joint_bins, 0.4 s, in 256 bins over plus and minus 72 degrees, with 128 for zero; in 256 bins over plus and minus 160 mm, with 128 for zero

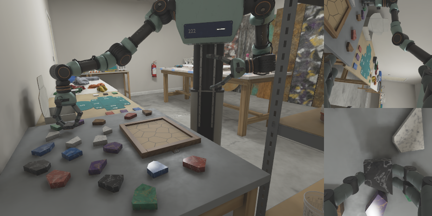R joints 22 41 52 39 -82 42, 461 -594 41, 0 0 -100, 39 -92 0, 40, tips 0 -29 145, 12 28 146, -12 29 146. L joints -41 11 134 89 -83 92, 203 28 252, 0 -99 -15, -4 -15 99, 126, tips 0 75 145, 12 -74 147, -12 -74 147. Torso joints 859. Base. Camera 1116 51 328, -92 -27 -27, -28 96 -3

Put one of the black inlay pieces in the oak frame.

104 130 173 134 117 192 51 128 128 128 128 127 128 128 128 128 128 128 128 128 128 128 255 128 128 128 128 128 128 128 128 128 128 128 128 128
